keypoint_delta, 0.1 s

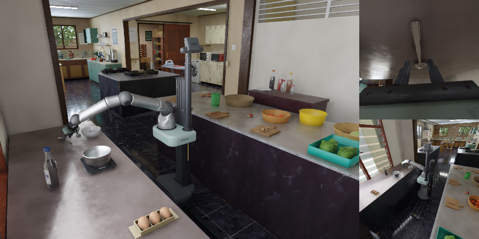R -835 669 1594, -57 74 36, -54 0 -84, 36. Base. Camera 712, 0 32 95, 100 0 0

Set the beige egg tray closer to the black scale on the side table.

R508466494501501498500500498 B500500500
